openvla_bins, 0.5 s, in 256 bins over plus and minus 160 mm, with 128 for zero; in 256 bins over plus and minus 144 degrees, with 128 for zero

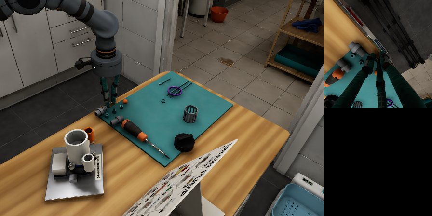R -197 -27 1002, -9 75 66, -78 -46 42, 18. Base. Camera 672, 8 -75 -65

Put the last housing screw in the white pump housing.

121 118 81 127 140 138 29 128 128 128
